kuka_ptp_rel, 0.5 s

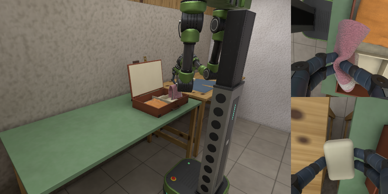R joints 33 -1 111 -27 -80 -139, 406 -489 202, 0 0 -100, -24 97 0, 41, tips 0 -28 144, 12 30 146, -12 30 146. L joints -57 -2 120 -31 -98 -128, 320 -64 242, -8 0 -100, 99 8 -8, 1, tips 0 9 142, 12 -11 145, -12 -9 144. Torso joints 780. Base. Camera -458 1186 665, 63 -69 -35, -73 -68 2

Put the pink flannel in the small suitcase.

R: PTP_REL {A1 3.17, A2 0.79, A3 -0.88, A4 0.71, A5 0.90, A6 -1.63}
R: GRIP(26.2)
L: PTP_REL {A1 -5.81, A2 4.08, A3 -4.89, A4 0.04, A5 -1.74, A6 4.09}
L: GRIP(0.0)
